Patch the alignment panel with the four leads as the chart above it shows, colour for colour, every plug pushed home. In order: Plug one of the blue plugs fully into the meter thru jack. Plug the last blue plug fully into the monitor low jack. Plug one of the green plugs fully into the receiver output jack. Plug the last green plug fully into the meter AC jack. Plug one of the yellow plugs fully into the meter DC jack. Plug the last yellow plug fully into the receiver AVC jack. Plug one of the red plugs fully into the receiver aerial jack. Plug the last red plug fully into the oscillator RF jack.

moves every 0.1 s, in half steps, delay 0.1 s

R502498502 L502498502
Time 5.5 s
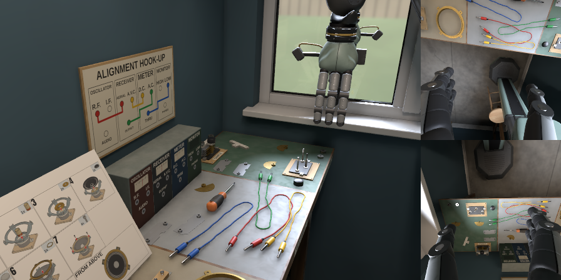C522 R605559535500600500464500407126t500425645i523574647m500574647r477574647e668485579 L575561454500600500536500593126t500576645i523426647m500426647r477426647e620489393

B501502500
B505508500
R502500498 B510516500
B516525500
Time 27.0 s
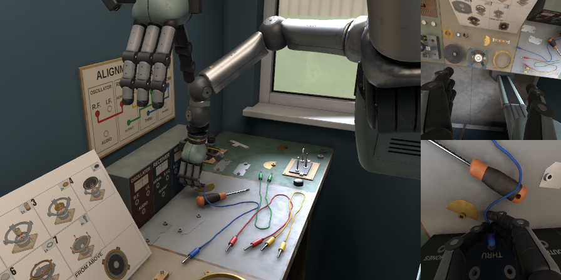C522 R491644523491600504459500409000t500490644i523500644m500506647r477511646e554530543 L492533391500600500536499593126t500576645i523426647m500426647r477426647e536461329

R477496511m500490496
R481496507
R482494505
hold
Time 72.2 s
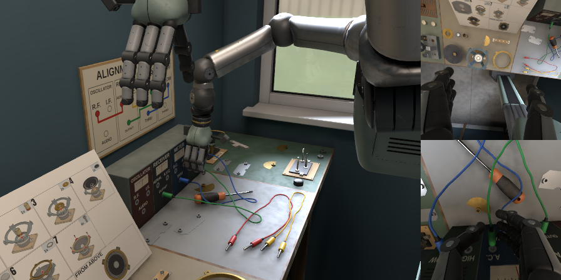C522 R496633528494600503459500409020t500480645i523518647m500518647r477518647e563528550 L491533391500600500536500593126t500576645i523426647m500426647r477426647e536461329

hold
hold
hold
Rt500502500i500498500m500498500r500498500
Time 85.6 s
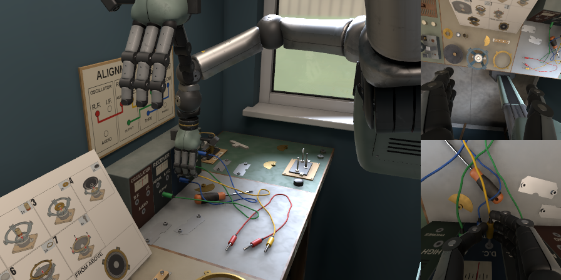C522 R488632517499600500471500404008t500486644i523507645m500511647r477509646e552529541 L491533391500600500536499593126t500576645i523426647m500426647r477426647e536461329

R488498505
hold
hold
hold
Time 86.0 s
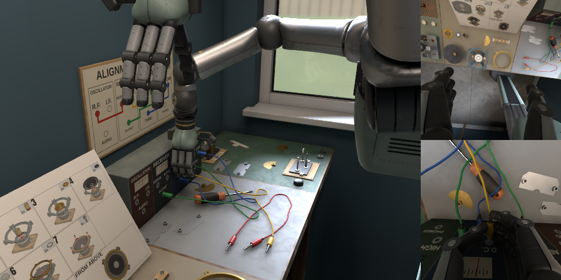C522 R487632517499600500471500404008t500486644i523507645m500511647r477509646e551529540 L491533391500600500536499593126t500576645i523426647m500426647r477426647e536461329

hold
Rt500516493i500494498m500489496r500492497
R503500500t500508497i500501500m500496498r500499499
R510502498502506504500t500498500i500508501m500503499r500506500
R517504493503514505500t500495501i500510501m500506499r500508500
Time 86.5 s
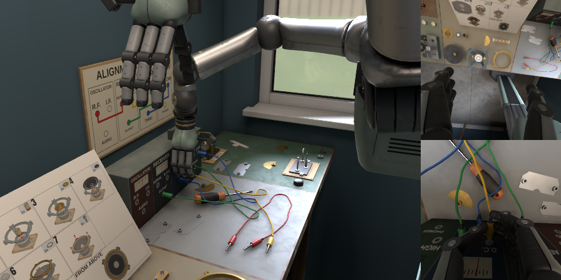C522 R487632517499600500471500404008t500486644i523507646m500512647r477509646e551529540 L491533391500600500536499593126t500576645i523426647m500426647r477426647e536461329

R522504490502516507500t500494502i500510501m500505500r500508501
R522502490502516507500t500495502i500506501
R514500496i500502500r500502500
Rt500499500
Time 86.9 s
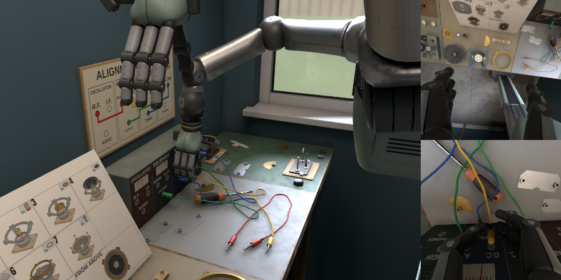C522 R490633516494600502460500409019t500481645i523518647m500517647r477518647e555531544 L491533391500600500536500593126t500576645i523426647m500426647r477426647e536461329

hold
Rt500501499
hold
hold
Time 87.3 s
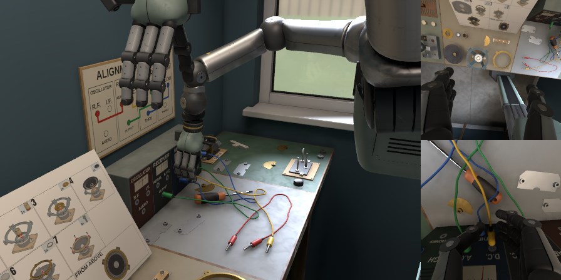C522 R490633516494600502459500409020t500480645i523518646m500518647r477518646e555531544 L491533391500600500536499593126t500576645i523426647m500426647r477426647e536461329

Rt500502500i500499500m500498500r500499500
Rt500504500i500495500m500495500r500496500
Rt500504500m500495500
Rt500505500i500495500m500495500r500496500
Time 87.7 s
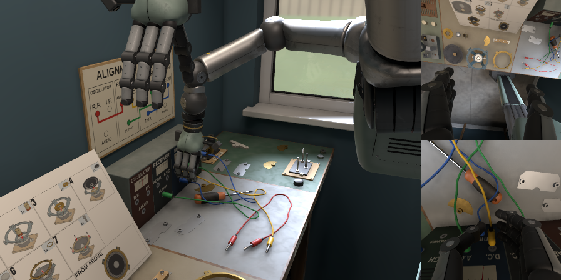C522 R490633516494600502460500409016t500482645i523516646m500516647r477517646e555531544 L491533391500600500536500593126t500576645i523426647m500426647r477426647e536461329

Rt500504500i500495500m500495500r500496500
Rt500504500i500495500m500495500r500496500
Rt500504500i500495500m500494500r500495500
Rt500499500i500495500m500494500r500501500
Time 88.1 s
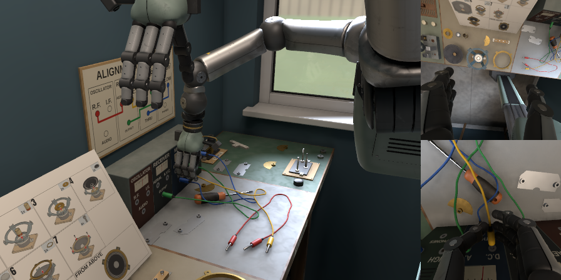C522 R490633516494600502460500409005t500487645i523510647m500509647r477512647e555531544 L491533391500600500536499593126t500576645i523426647m500426647r477426647e536461329

Rt500499500i500495500m500499500r500501500
Ri500495500
Ri500495500m500500499
Rt500503499i500499499m500496499r500498499
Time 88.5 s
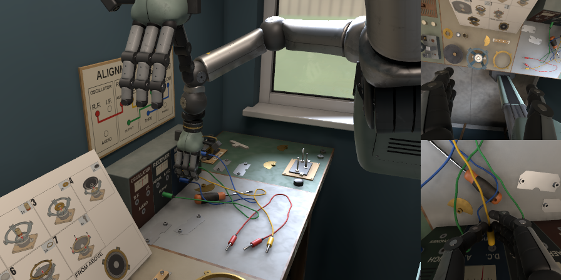C522 R490633516494600502460500409005t500486645i523505647m500508647r477513647e555531544 L491533391500600500536499593126t500576645i523426647m500426647r477426647e536461329

Rt500510496i500496497m500493497r500494498
Rt500515493i500494496m500490496r500491497
Rt500515493
R499498502t500515493i500495498m500490496r500492497
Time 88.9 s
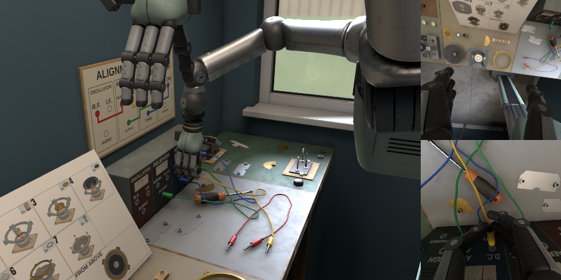C522 R490633516494600502460500409001t500488644i523502645m500507647r477511646e555531544 L491533391500600500536499593126t500576645i523426647m500426647r477426647e536461329

R495498503t500515493i500495498
R489498506
R485498508
R481498510500502503500
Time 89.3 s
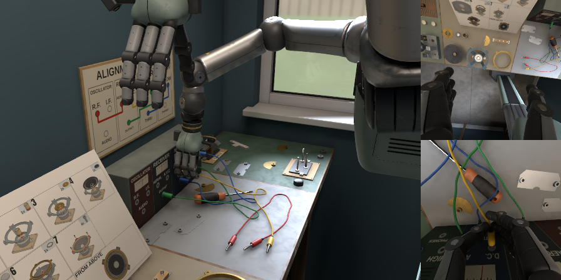C522 R489633516495600502460500408000t500490644i523500644m500507647r477512646e554531543 L491533391500600500536499593126t500576645i523426647m500426647r477426647e536461329

R477496511
R474496512
R478496510
R482496508
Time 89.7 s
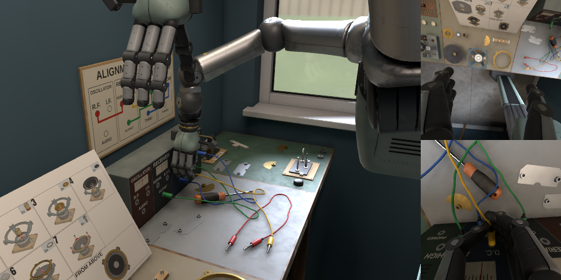C522 R487634517494600502459500409000t500490644i523499644m500507647r477512647e553531542 L492533391500600500536499593126t500576645i523426647m500426647r477426647e536461329

R483496507
hold
hold
hold
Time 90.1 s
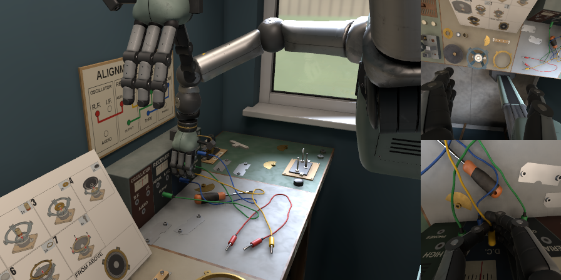C522 R486634518495600502460500409000t500490643i523498644m500507647r477512647e552532541 L492533390500600500536499593126t500576645i523426647m500426647r477426647e536461330

R482494508
R479494508
hold
hold
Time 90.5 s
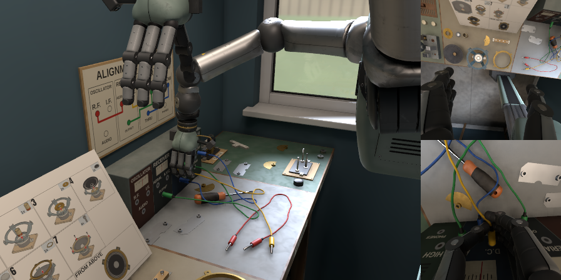C522 R486634518495600502460500409000t500491643i523498644m500507647r477512647e552532541 L492533390500600500536499593126t500576645i523426647m500426647r477426647e536461330

hold
R493494502e500490503
R503494497t500507497i500504501m500495497r500495498
R505496497t500496500i500515502m500505499r500503499
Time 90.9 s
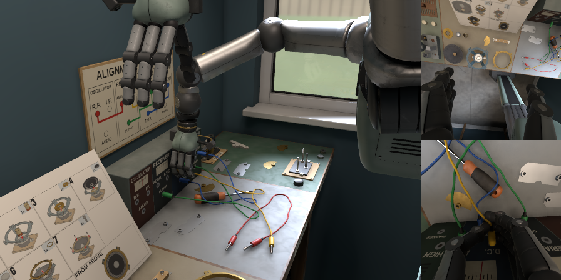C522 R487634518494600502459500409000t500491643i523498644m500507647r477512647e552531541 L491533391500600500536499593126t500576645i523426647m500426647r477426647e536461330

R507492495t500488501i500519502m500512499r500508500
R511476494t500486502i500520502m500513500r500508500
R521462489i500512501r500507500
R540456476500496500500t500494501m500505500r500503500
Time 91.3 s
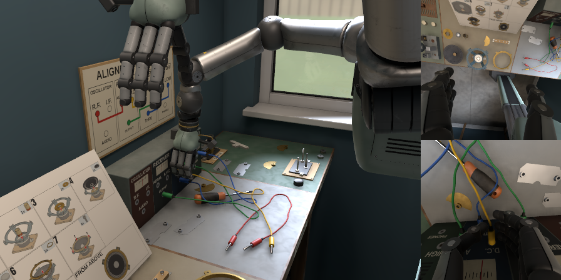C522 R487632517493600502459499409017t500482644i523515646m500516646r477518646e554529543 L491533391501600500536500593126t500576645i523426647m500426647r477426647e536461329

R557458465500492500500t500498500
R569470451500474500500
R575482441500454497500e516482512
R572492438500444497500e509486505
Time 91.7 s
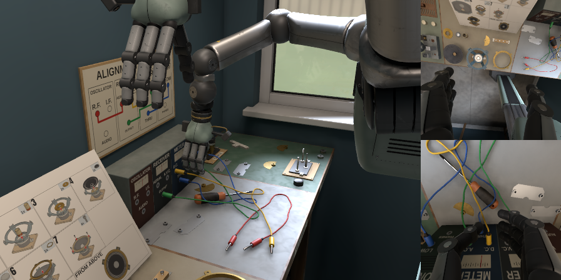C522 R498623510492600502468499405027t500477645i523521646m500521646r477521646e560525548 L491533391500600500536499593126t500576645i523426647m500426647r477426647e536461329

R564496442500442497500e501490498
R559500445498442496500
R556498448498442496500
R555500450500442497500
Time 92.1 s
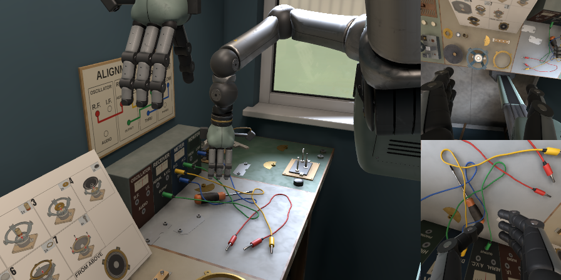C522 R514623496495600499516500401027t500477645i523521646m500521646r477521646e561522548 L491533391500600500536499593126t500576645i523426647m500426647r477426647e536461330

R555504450501440498500
R553508451500442497500
R553510451500442497500
R552514453501442498500e473504476
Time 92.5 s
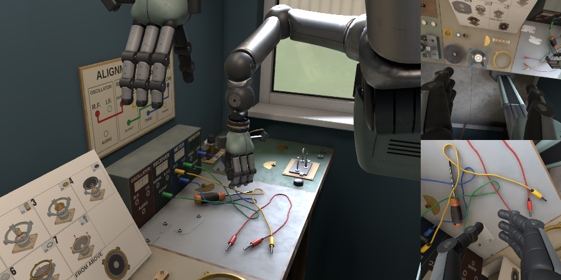C522 R524624486497600498552500415027t500477645i523521646m500521646r477521646e559523547 L491533391500600500536500593126t500576645i523426647m500426647r477426647e536461330

R553520451501440498500e467504471
R553528451501440498500
R553538451501442498500
R552546453501444498500
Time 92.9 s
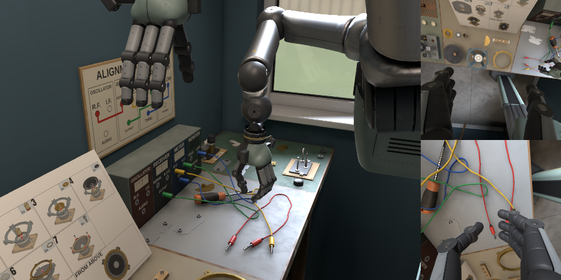C522 R537629475499600498587500451027t500477645i523521646m500521646r477521646e550526539 L491533391500600500536499593126t500576645i523426647m500426647r477426647e536461329

R553552451501444498500
R547550459501458498500
R539546468500472500500
R526534480500486500500
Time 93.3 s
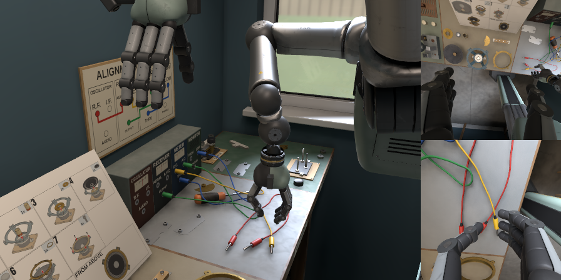C522 R547640465501600499599499484027t500477645i523521646m500521646r477521646e543536530 L491533391500600500536499593126t500576645i523426647m500426647r477426647e536461329

R515520489
R507508495
hold
hold
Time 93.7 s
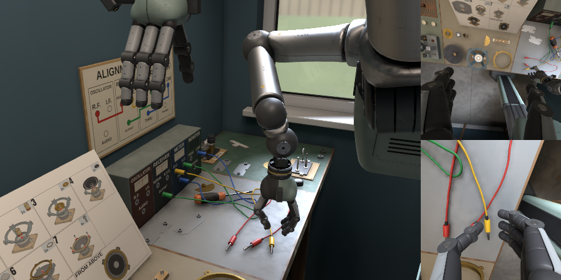C522 R550645463501600499599499488027t500477645i523521646m500521646r477521646e542539528 L491533391500600500536499593126t500576645i523426647m500426647r477426647e536461329

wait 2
R499508489500502503500
R497518479
R496528483502504501500e489520477
R498534493e496524486
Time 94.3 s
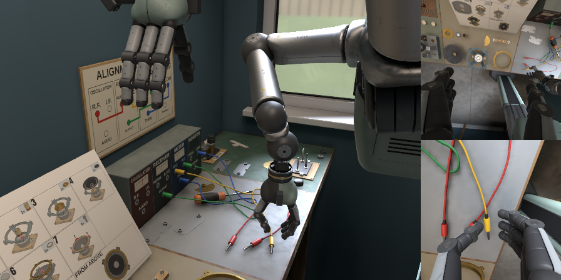C522 R549647460499600500599500487027t500477645i523521646m500521646r477521646e540542524 L491533391500600500536499593126t500576645i523426647m500426647r477426647e536461329

R501532498e501522496
R504522501
R504510501
hold
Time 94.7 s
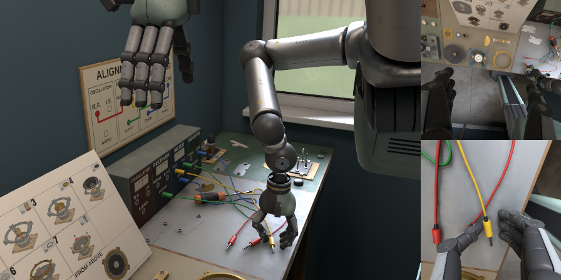C522 R548653459499600500599501486027t500477645i523521646m500521646r477521646e540545523 L491533391500600500536499593126t500576645i523426647m500426647r477426647e536461329

hold
Ri500500501m500500501
hold
Rt500502499
R502504501t500506499i500498500m500498500r500498500
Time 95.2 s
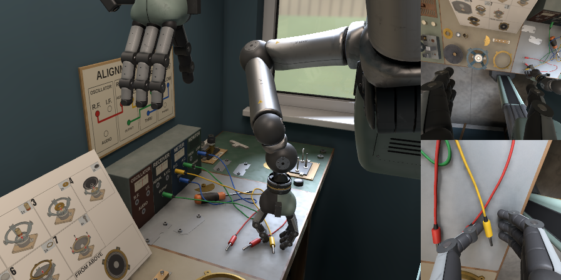C522 R549653459499600500599501486027t500477645i523521646m500521646r477521646e540545523 L491533391500600500536499593126t500576645i523426647m500426647r477426647e536461329

Rt500506498i500498499
R502504501t500505499
Rt500497501i500501501m500501501r500501501
Ri500502501m500502501r500502501
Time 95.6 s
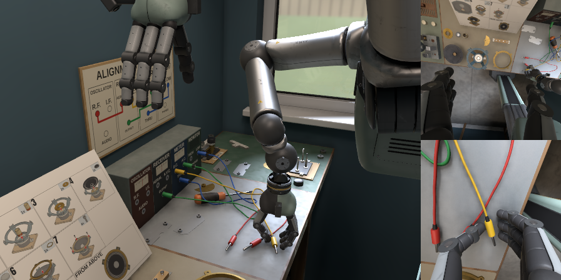C522 R549653459500600500599500486020t500482643i523519646m500520646r477519646e540545523 L491533391500600500536499593126t500576645i523426647m500426647r477426647e536461329

hold
Rr500502501
Rt500499501i500500501m500501501r500501501
Rt500503500i500497500m500497500r500497500
Ri500495500m500496500r500496500
Rt500504500m500495500r500495500
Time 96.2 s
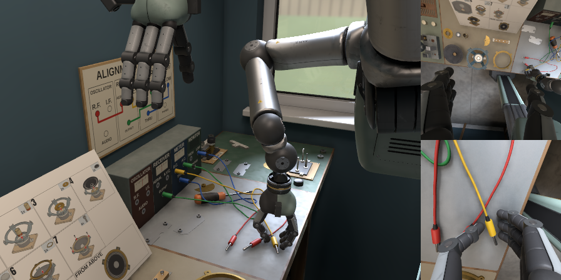C522 R549653459500600500599500486022t500480645i523518646m500519646r477519646e540545523 L491533391500600500536499593126t500576645i523426647m500426647r477426647e536461329

Rt500504500i500495500m500495500
Rt500504500i500495500m500495500r500495500
Rt500504500i500495500m500495500r500495500
Rt500504500m500495500r500495500
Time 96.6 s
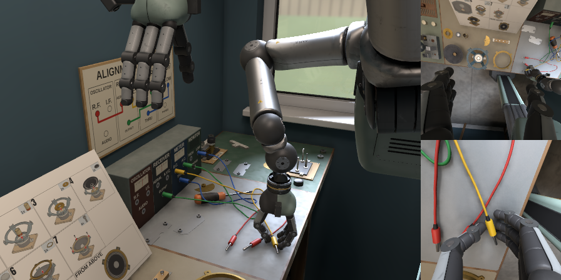C522 R548653459499600500599501486014t500483645i523513646m500514646r477515647e540545523 L491533391500600500536499593126t500576645i523426647m500426647r477426647e536461329

Rt500505500r500495500
Rt500502500m500499500r500499500
Rt500506498i500498499m500498499r500498499
Rt500511495i500496498m500495498r500496498
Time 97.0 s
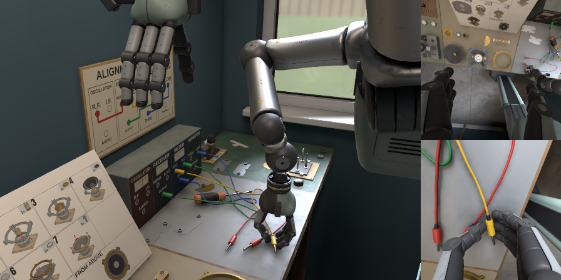C522 R548652459499600500599501486012t500484645i523511646m500513647r477513647e540545523 L491533390500600500536499593126t500576645i523426647m500426647r477426647e536461329

Rt500512495i500495498m500494498r500494498
Rt500512495i500495498m500493497r500494498
Rm500493498
Ri500497499m500494498
hold
Rm500493498
R504494501t500518492i500493498m500490497r500491497
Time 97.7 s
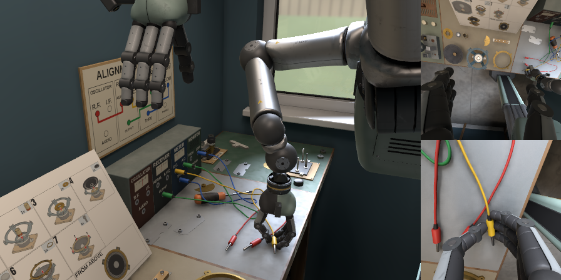C522 R548653459499600500599501486009t500486644i523507645m500512646r477512646e540545523 L491533390500600500536499593126t500576645i523426647m500426647r477426647e536461329

R504482501t500519491i500493497m500489496r500490496
R499464504500502500500
R493446508500506500500t500515493i500494497m500490496r500492497
R483432517500520500500t500513494i500496498m500492497r500493497
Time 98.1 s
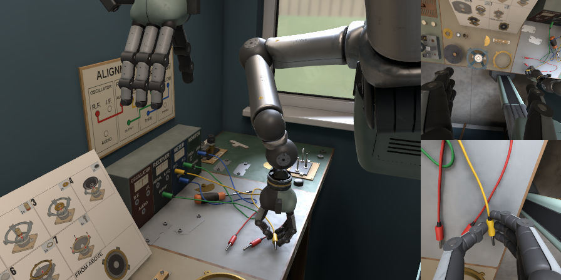C522 R548649459500600500599500485008t500487644i523507645m500512647r477512646e540543524 L491533391500600500536499593126t500576645i523426647m500426647r477426647e536461329

R473424524500538500500
R465428531500548500500i500495498m500491497
R461440535500550500500e525446535 Le496500505
R457454540500550500500
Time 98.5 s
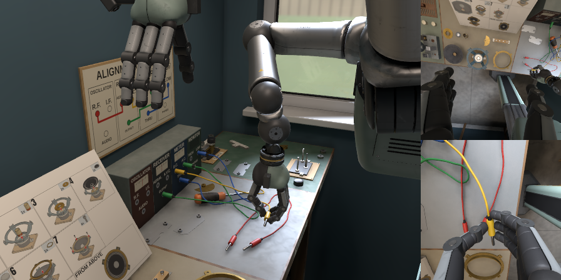C522 R543634464499600500593500462008t500487644i523507645m500512647r477512646e543531530 L491533390500600500536499593126t500576645i523426647m500426647r477426647e536461329

R454468540500550500500r500493498
R453482541500550500500
R453490541500550500500
R453496541502550501500
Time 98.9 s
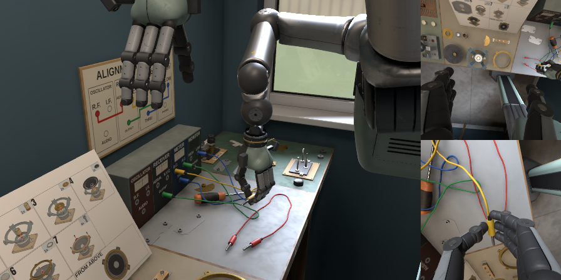C522 R533627473500600500572500431008t500487644i523507645m500512647r477512646e549525537 L491533391500600500536499593126t500576645i523426647m500426647r477426647e536461329

R456502541502548501500
R454504540500548500500
R453506541500550500500
R452508540502550501500e503504503
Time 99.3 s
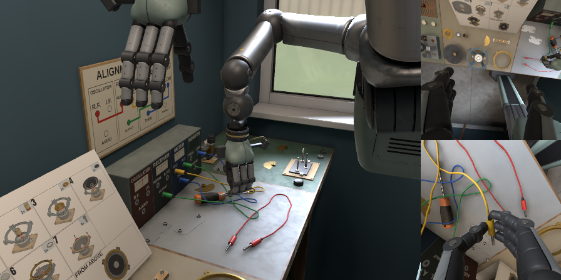C522 R522627482500600500542500409008t500487644i523507645m500512647r477512646e553526541 L491533391500600500536499593126t500576645i523426647m500426647r477426647e536461329

R450508542502550501500e500500500
R448506542500548500500e498506499
R442508542500550500500
R435510541502548501500
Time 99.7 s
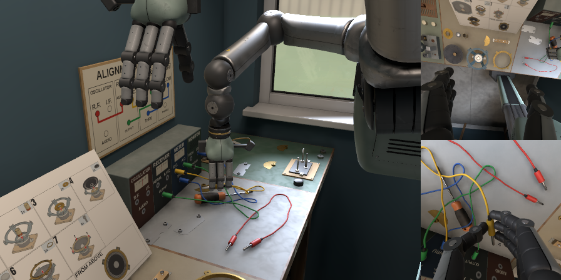C522 R509629492500600500500500400008t500487644i523507645m500512647r477512646e553527541 L491533391500600500536499593126t500576645i523426647m500426647r477426647e536461329

R429510542502546501500
R432508536502534501500
R444506528500516503500r500492497
R463504518500506503500
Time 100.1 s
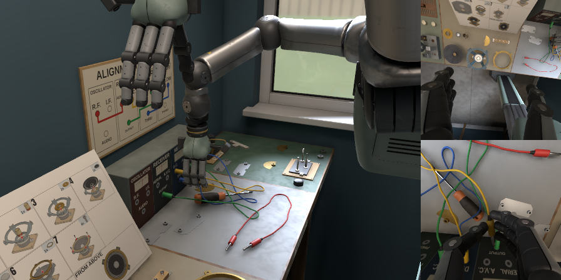C522 R494631500500600501472501404008t500487644i523507645m500512647r477512646e549530537 L491533391500600500536500593126t500576645i523426647m500426647r477426647e536461329

R481502510
R492500503
hold
R502498501500500500500
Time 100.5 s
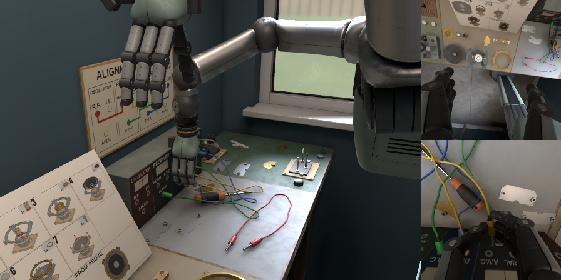C522 R489632502500600501470501405008t500487644i523507645m500512647r477512646e548531536 L491533391500600500536499593126t500576645i523426647m500426647r477426647e536461329

hold
hold
R496498505500508500500
R491500508500518500500
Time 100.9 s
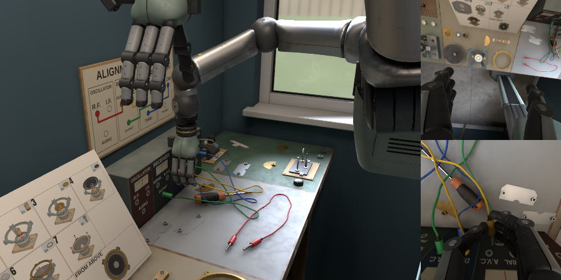C522 R489632502500600501470501405008t500487644i523507645m500512647r477512646e548531536 L491533391500600500536499593126t500576645i523426647m500426647r477426647e536461329

R488500508498522499500
R486500507497522500500
R486498507
R489498506502504501500
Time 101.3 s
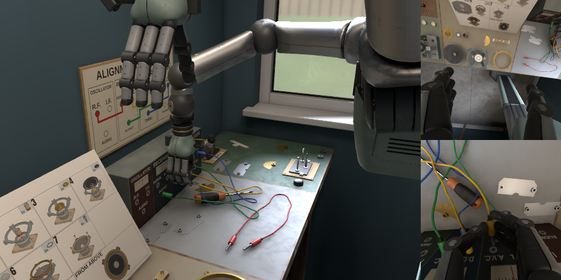C522 R486632504500600500456500410008t500487644i523507645m500512647r477512646e547532535 L491533391500600500536499593126t500576645i523426647m500426647r477426647e536461329

R490498505
R489498506500500500500
R489498506
R489500506500500503500
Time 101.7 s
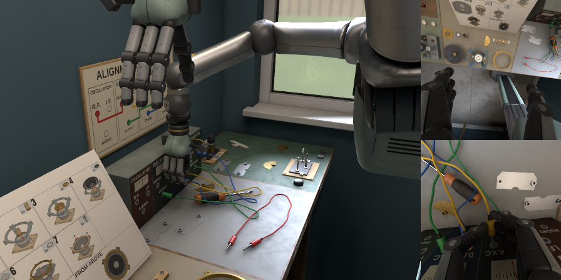C522 R483632505500600500455500411008t500487644i523507645m500512647r477512646e545532533 L491533391500600500536499593126t500576645i523426647m500426647r477426647e536461329

R490500505504500511500e502492504
R492500506508500518500e509492514
R492498506508500515500t500515493i500494498m500490496r500492497
Rt500517492i500493497m500489495r500491496
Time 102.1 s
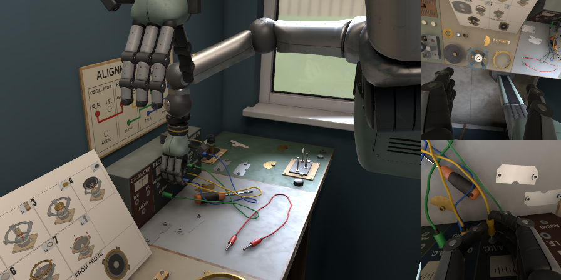C522 R481632506493600503455500411008t500487644i523507645m500512647r477511646e547531535 L492533390500600500536499593126t500576645i523426647m500426647r477426647e536461329

Rt500519491i500492497m500488495
R493498505500500503500
hold
Rr500492497
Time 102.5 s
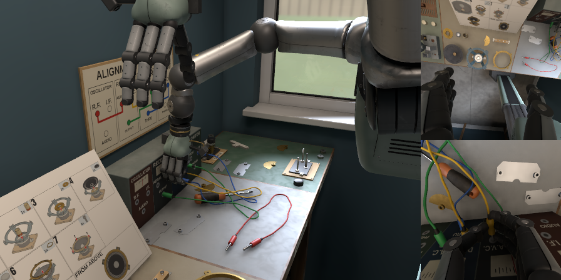C522 R481632506492600504455500411008t500487644i523507645m500512647r477510645e547531535 L491533390500600500536499593126t500576645i523426647m500426647r477426647e536461329

R495496503t500518491i500493497
R499498502t500512494i500497498m500492497r500496498
R503498500t500502499i500505501m500500499r500502500
R508500497500498500500t500494501i500510502m500505500r500507501
